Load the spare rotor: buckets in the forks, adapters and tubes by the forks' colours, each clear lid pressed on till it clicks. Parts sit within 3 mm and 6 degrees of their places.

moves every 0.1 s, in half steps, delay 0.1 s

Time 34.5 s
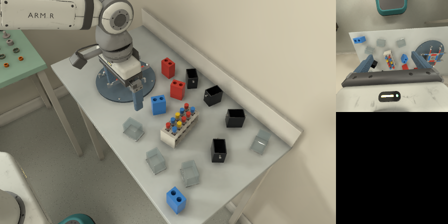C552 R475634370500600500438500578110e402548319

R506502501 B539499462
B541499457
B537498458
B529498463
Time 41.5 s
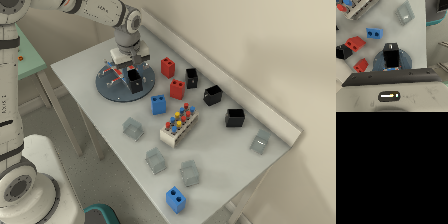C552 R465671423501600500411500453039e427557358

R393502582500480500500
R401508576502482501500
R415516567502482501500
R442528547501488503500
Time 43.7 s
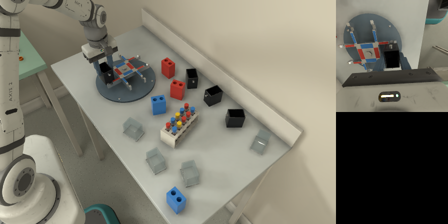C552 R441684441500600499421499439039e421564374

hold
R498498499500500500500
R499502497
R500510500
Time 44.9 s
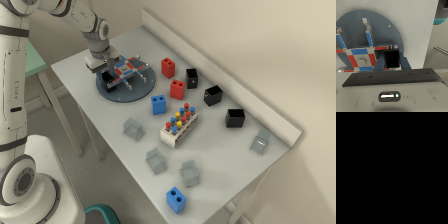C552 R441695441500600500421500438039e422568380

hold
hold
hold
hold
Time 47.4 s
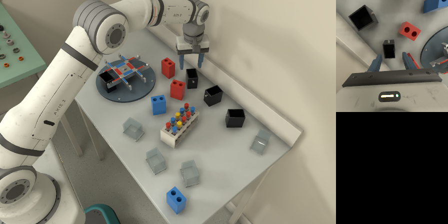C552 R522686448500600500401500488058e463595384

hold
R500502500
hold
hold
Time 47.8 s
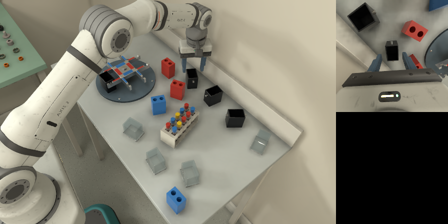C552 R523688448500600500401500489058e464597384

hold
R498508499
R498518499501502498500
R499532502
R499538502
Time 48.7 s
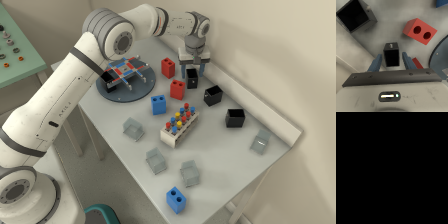C552 R523697448500600500401500489058e465600386

hold
hold
hold
hold
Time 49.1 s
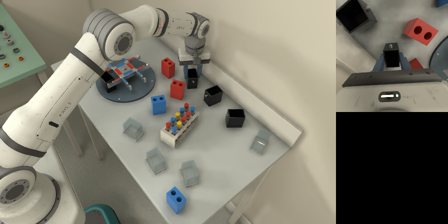C552 R523697448500600500401500489039e465600386

hold
R500486500
R500470500
R498444499
R498424499
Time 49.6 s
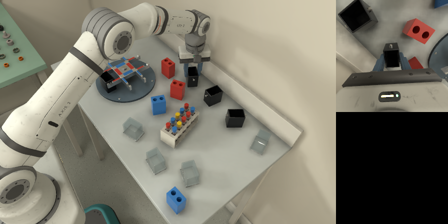C552 R523691448500600500401500489039e464598385

R494410500500498500500
R483414504500496500500
R449434517500486500500
R414458530500474500500
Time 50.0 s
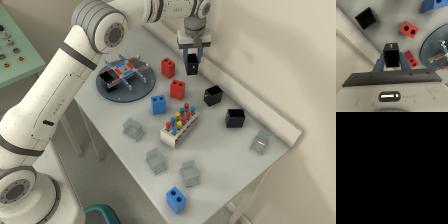C552 R519675450501600500401501485039e459590382

R386480536500464500500
R378492540499462502500
R376498541499462502500
R378502542500462500500
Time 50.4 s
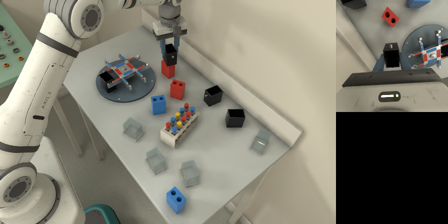C552 R495673458500600500408500460039e447582384

R383504538500464500500
R398510532500470500500
R431520523499478502500
R461528513501488503500
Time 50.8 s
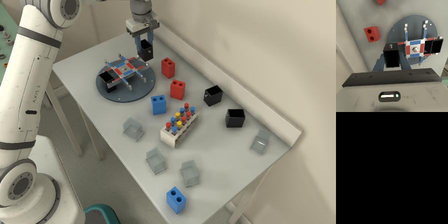C552 R473676465500600500420500440039e437579387

R485524505
R496514500500498500500
R500506500
hold
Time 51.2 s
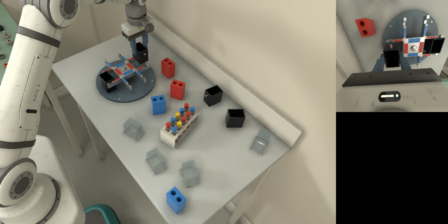C552 R472679465500600500421500439039e436581389

hold
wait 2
R500500500
R500502500500502500500
R501506503
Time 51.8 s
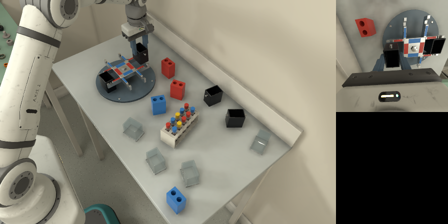C552 R472679465500600500421500439039e437581389

R501510503
R500510500
R499510497
R498510499
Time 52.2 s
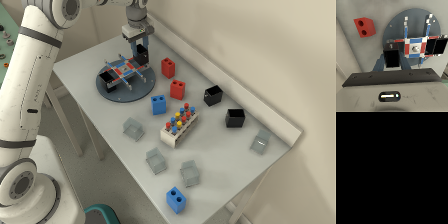C552 R472681466500600500420500440039e437582390

hold
R500502500
hold
hold
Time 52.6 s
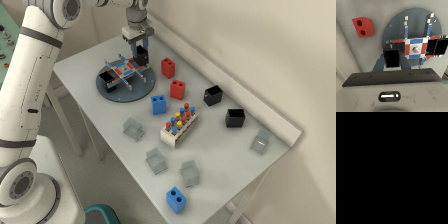C552 R472682466500600500420500440039e437582390

R500506500
R500516500
R500532500
R500542500
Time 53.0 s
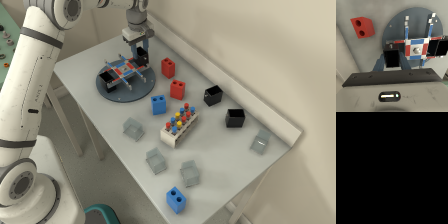C552 R472686466500600500420500440039e437584391

R500544500500502500500
R500538500
R500524500
R498512499500500500511
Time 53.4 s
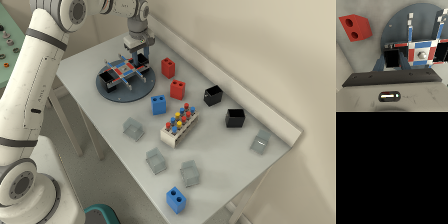C552 R472694466500600500420500440040e439587393

R500506500
hold
hold
hold
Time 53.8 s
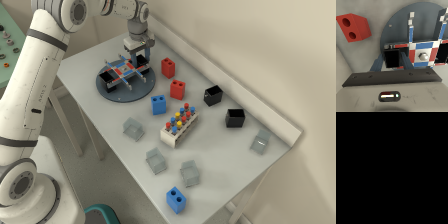C552 R472695466500600500420500440050e439587394

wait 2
R500486500
R501470496500502500508
R511450489503508499500
R525440477500518500500
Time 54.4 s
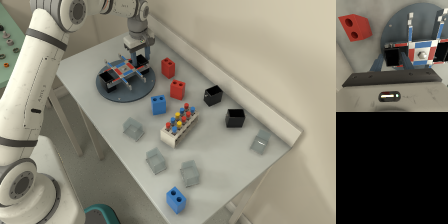C552 R472691465500600500419500441050e438584391

R555448456500540500500
R581470436500560500500
R599490424500570500500
R602496421500574500500
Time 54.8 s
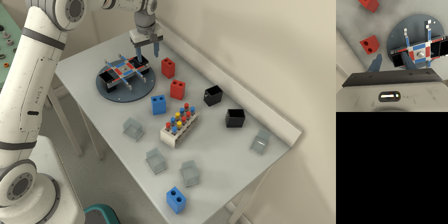C552 R485682455500600500405500470058e444579383

R602500421500574500500
R603498419500574500500
R603498419500574500500
R602498421500576500500
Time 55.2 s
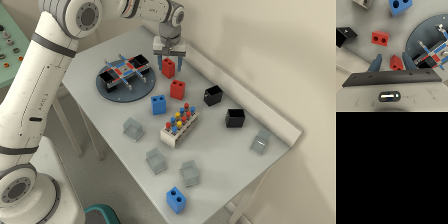C552 R506682439500600501403500523058e454579375

R602500421500576500500
R603500419500574500500
R601500418500574500500
R600498420500574500500
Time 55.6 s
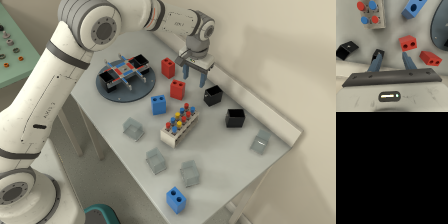C552 R528682422500600501428499570058e465582368

R602500421498574499500
R600502420498574499500
R594506426500570500500
R582512435500560500500
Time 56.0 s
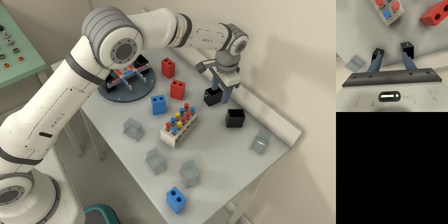C552 R548682406500600500474500596058e476588361

R555526456500540500500
R529534479500520500500
R508524495501508498500
R503510499
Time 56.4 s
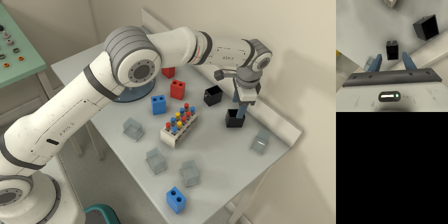C552 R559687398499600500499500600058e481594359

R498502499
hold
hold
hold
R499508502
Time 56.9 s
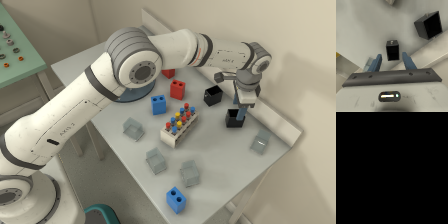C552 R559688398500600501499499600058e481594359

R499518504
R500532504
R501538503
R499536502
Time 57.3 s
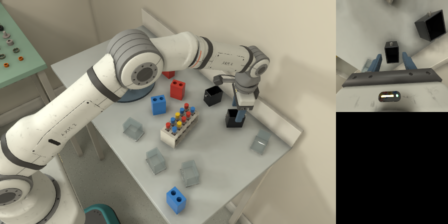C552 R559694399500600501499499600058e482597360

R498526499500500500472
R500512500
hold
R500496500
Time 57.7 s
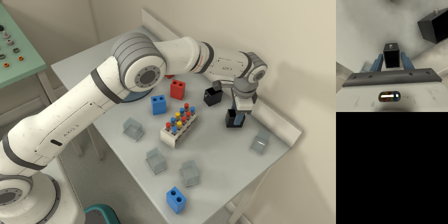C552 R559697399500600500499500600042e483599360

hold
hold
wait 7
R498486499
R498470499
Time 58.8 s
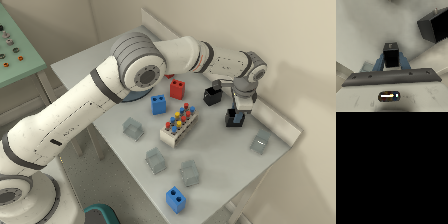C552 R558697399500600500499500600039e483598360

R496446500
R488428504500498500500
R470416512499494502500
R450418520499490502500
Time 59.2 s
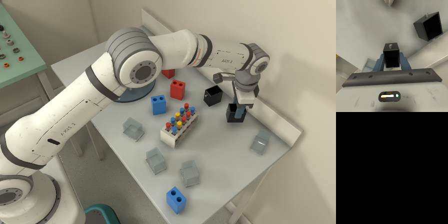C552 R557685399500600501498499600039e478591359

R424438531500486500500
R403460543500480500500
R388480548500478500500
R383490550500476500500
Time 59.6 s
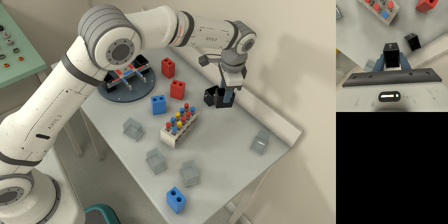C552 R540674407500600500487500599039e466578360

R383496550500476500500
R382496552499476502500
R382496552499476502500
R381496550500476500500
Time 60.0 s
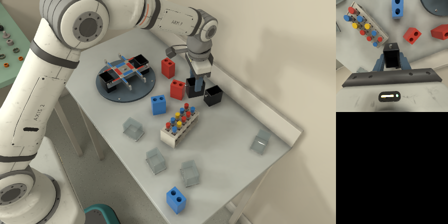C552 R516673417500600500470500595039e452570363

R381494550500476500500
R381494550499476502500
R383496550499476502500
R386498549502476501500
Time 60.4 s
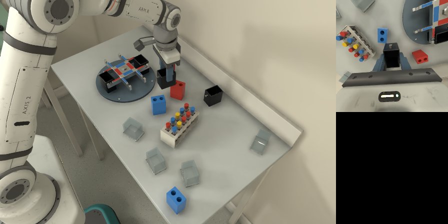C552 R492672427500600500454501589039e440565366

R395502546502478501500
R409508538500482500500
R436520527499488502500
R464526516499492502500
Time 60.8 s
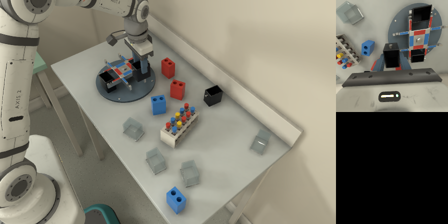C552 R471674436501600500441501581039e432564369

R487524506
R497514501
R500506500
R501504498
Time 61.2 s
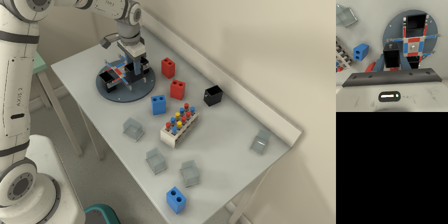C552 R468678438500600500440500580039e432565371

hold
hold
R500498500
hold
hold
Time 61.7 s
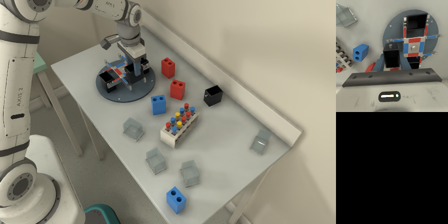C552 R468679438500600500440500580039e432565371

R500502500
R501506498
R501510498
R500510500
R500510500
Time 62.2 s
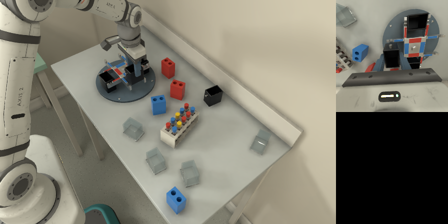C552 R468680437500600500440500580039e433566372

R500508500
R500504500
hold
R500500500
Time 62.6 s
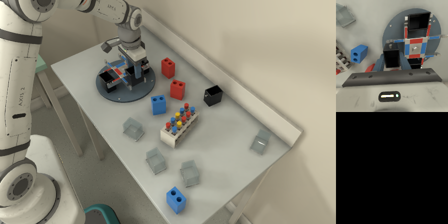C552 R468682437500600500440500580039e433566373

hold
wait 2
R500506500
R500518500
R500534500
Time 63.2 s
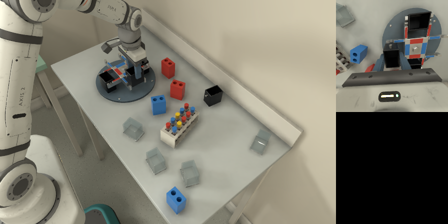C552 R468684437500600500440500580039e434567373

R500544500
R500546500503500499500
R500540500
R499526497
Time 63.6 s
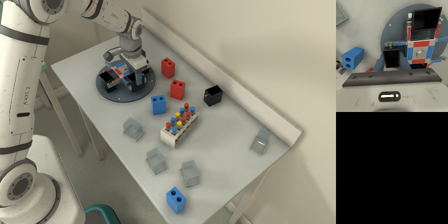C552 R468693438500600501440500580039e436570377

R500514500500500500511
hold
R500500500
hold
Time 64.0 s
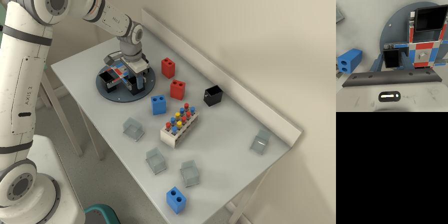C552 R468695437500600501440500580050e436571378

hold
hold
R500488500
R501474498500500500508
R505454498
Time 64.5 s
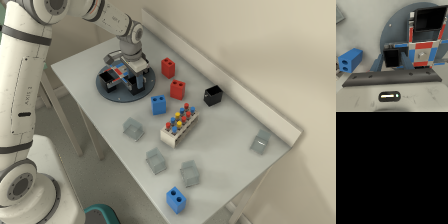C552 R468692437500600501440500580052e435570377

R518440496
R552446492500502500500
R587466485498506499500
R611484482497508501500
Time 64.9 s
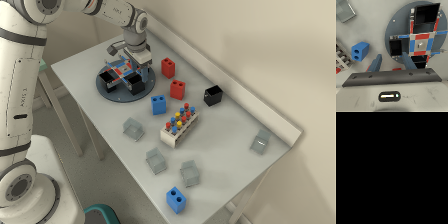C552 R478682436500600500441500581058e438568372

R618494480500506500500
R621498479500506500500
R623498480500506500500
R625500480500508500500
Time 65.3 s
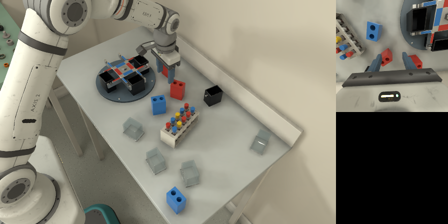C552 R503681432499600500445500583058e451574372

R624500478501508498500
R621500479501506498500
R618502480501506498500
R607508482501506498500
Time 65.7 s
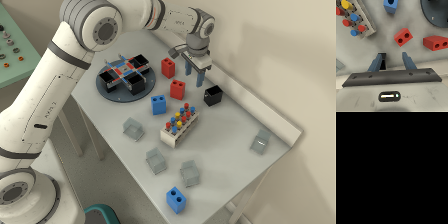C552 R528682428499600500449499586058e464585372

R592514483499506497500
R559524490
R529532496500502500500
R509524499
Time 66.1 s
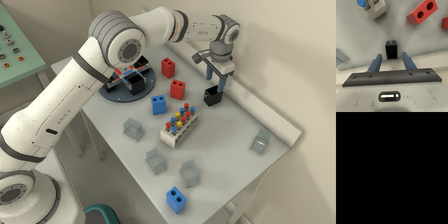C552 R542686425500600500452500587058e473595372

R500510500
R497502501
hold
hold
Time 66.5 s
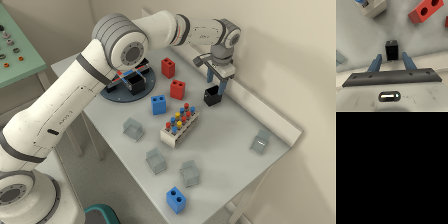C552 R542688425500600500452500588058e473595373

hold
R499508502
R497518501500502500500
R497532501
R497538501
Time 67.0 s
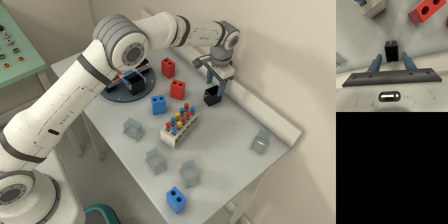C552 R542691426500600500453500588058e474596373

R499534502
R500524500500500500472
R500510500
hold
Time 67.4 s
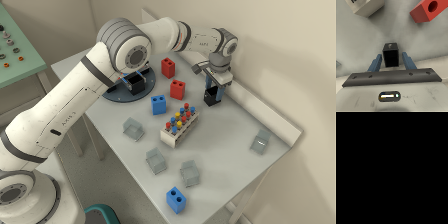C552 R542697426500600500453500588057e475599374

hold
hold
hold
hold
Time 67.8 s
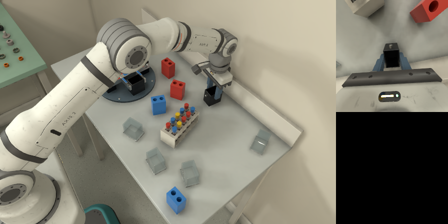C552 R542697426500600500453500588039e475599374

hold
R500486500
R500468500
R495440502
R483420504
R463412514
